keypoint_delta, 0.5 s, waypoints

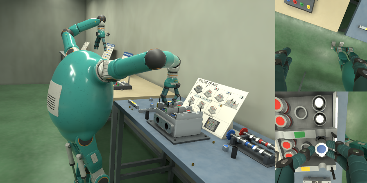R 212 374 1294, 0 100 -1, -91 -1 -40, 22, tips 0 -21 145, 12 19 146, -12 18 146. L -298 144 1970, 0 100 0, 63 0 -78, 126, tips 0 75 145, 12 -74 147, -12 -74 147. Base. Camera 1400, 2 24 97, 100 -7 0

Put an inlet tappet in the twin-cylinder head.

R499513501488500493514500505t500506498i500497499m500495498 B500500500
